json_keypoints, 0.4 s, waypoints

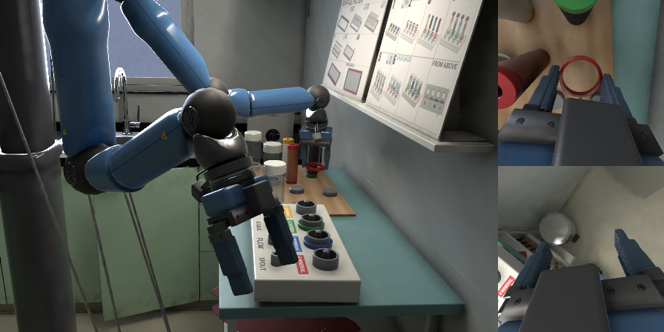R 376 -485 178, 34 -32 -88, -68 -73 0, 94. L 628 352 83, 8 19 -98, 94 -34 1, 61. Base. Camera 310 -1028 486, 7 96 -28, 100 -7 2
{"right": {"points": [335.2, -446.4, 283.6, 415.1, -443.3, 177.6, 337.6, -526.9, 178.0]}, "left": {"points": [618.6, 328.2, 200.8, 665.9, 337.6, 83.6, 589.7, 365.4, 83.1]}, "base": [0.0, 0.0, 0.000]}

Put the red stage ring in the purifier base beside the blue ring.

{"right": {"points": [334.8, -446.8, 283.5, 414.8, -443.7, 177.4, 337.3, -527.3, 177.8]}, "left": {"points": [583.6, 187.3, 229.7, 628.1, 174.3, 112.5, 576.9, 232.2, 112.1]}, "base": [-0.1, 0.2, 0.000]}
